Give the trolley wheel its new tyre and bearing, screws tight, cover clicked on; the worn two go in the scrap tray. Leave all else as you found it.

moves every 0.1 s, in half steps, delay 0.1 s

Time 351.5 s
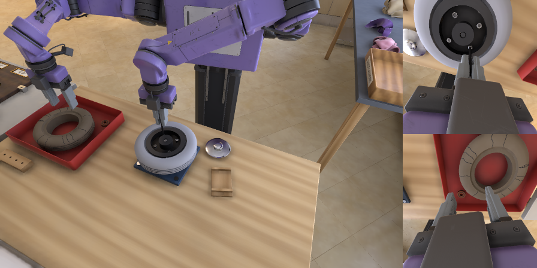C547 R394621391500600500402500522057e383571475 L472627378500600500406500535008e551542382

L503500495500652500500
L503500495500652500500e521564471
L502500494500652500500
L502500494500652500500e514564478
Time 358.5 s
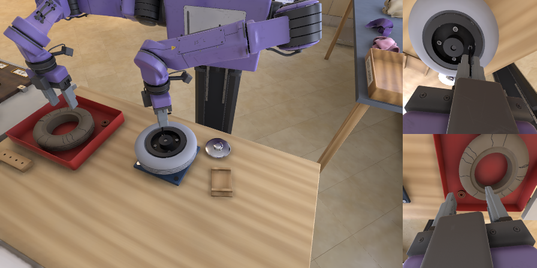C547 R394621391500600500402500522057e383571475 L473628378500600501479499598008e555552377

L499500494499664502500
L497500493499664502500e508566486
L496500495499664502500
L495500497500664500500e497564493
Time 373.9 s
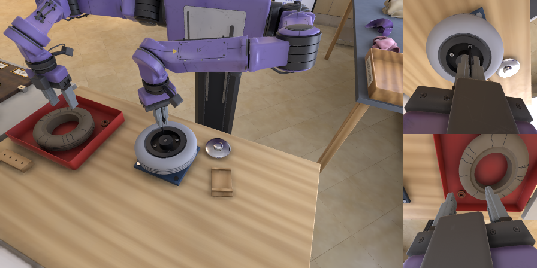C547 R394621391500600500402500522057e383571475 L473626376500600500579500561008e556562374

L504500505502336501500
L503498507502334501500e488436523
L501498506502334501500
L498498506500336500500e481440530
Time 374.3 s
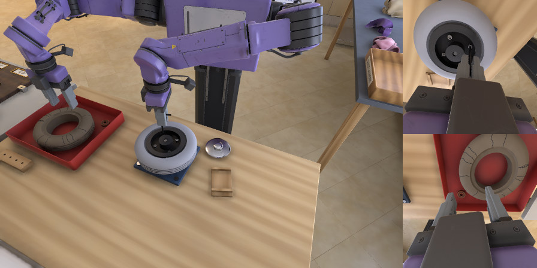C547 R394621391500600500402500522057e383571475 L473626377500600500502500600008e555552377

L497498505501336498500
L495500504500336500500e475444539
L496500502500336500500
L496500502500336500500e471446548
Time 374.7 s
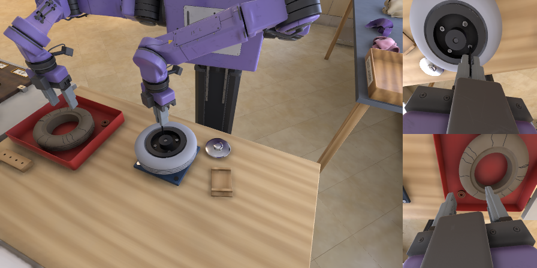C547 R394621391500600500402500522057e383571475 L472626378500600500423500564008e551542382

L496498499500336500500
L496498499500336500500e467452553
L495498497500344500500
L497498498499386502500
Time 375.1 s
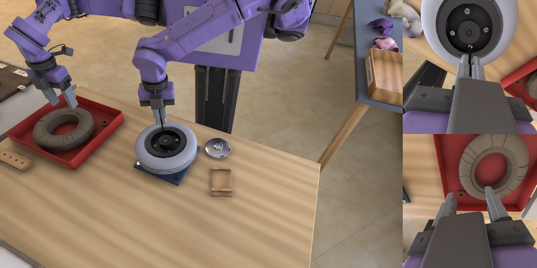C547 R394621391500600500402500522057e383571475 L472626378500600500402500481008e546534390

L498498496499434502500
hold
L500500500
hold
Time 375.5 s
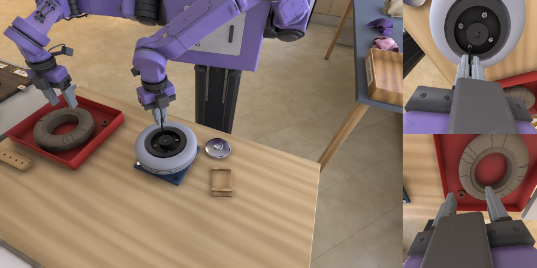C547 R394621391500600500402500522057e383571475 L471626378500600500417500445008e543530395

hold
hold
L500506500
L502514501
hold
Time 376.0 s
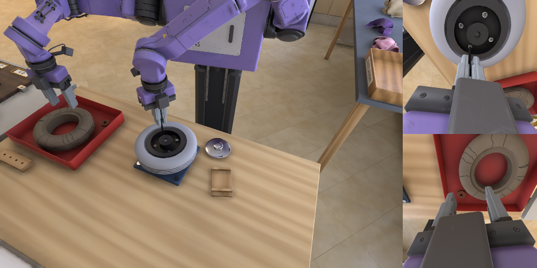C547 R394621391500600500402500522057e383571475 L471627378500600500417500444008e542530395

hold
hold
hold
hold
L502500501500546500500e514516478
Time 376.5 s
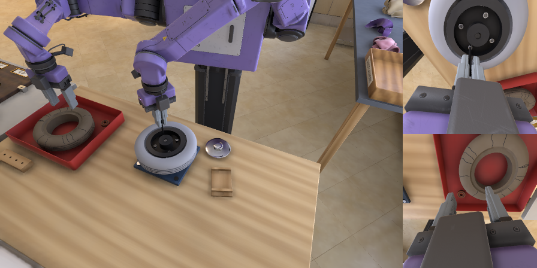C547 R394621391500600500402500522057e383571475 L471628378500600500417500445008e542531395

L504500501500594500500
L504500501500632500500
L506500499500646500500e536546447
L506500499500652500500
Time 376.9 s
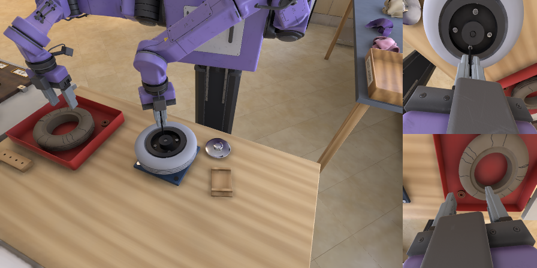C547 R393621391500600500402500522057e383571475 L472628378500600500402499479008e545533391

L506500499500654500500e534556448
L507500497500656500500
L505500496500656500500e527558458
L505500493500656500500
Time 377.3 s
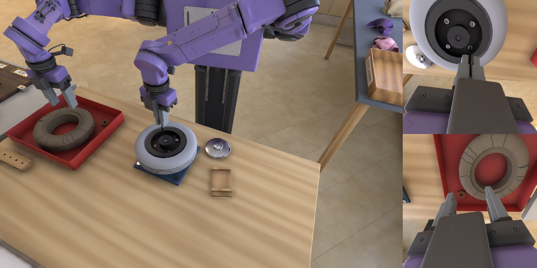C547 R393621391500600500402500522057e383571475 L472628378500600500419500559008e550541383

L503500495500656500500e522560466
L502500494500654500500
L500502493499654502500e517564473
L500502493499656502500
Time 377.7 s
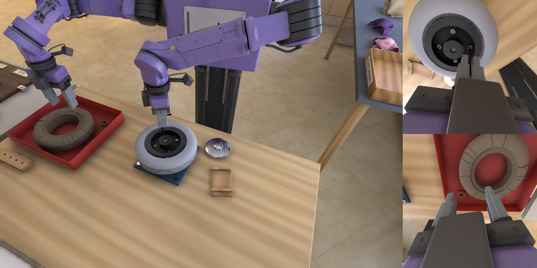C547 R394621391500600500402500522057e383571475 L473628377500600501490499600008e554550377

L499502494499656502500e510564480
L496502495500656500500e506562485
L495500497500656500500e502566487
L494500498500656500500
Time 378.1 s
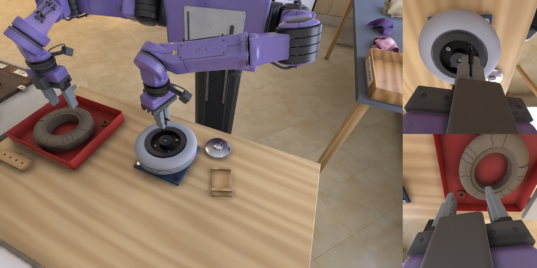C547 R394621391500600500402500522057e383571475 L473628376500600500568500573008e556560374

L494500498499656502500e497560493
L496502499499656502500
L494502501499656502500e495556497
L496502502500656500500e494558501
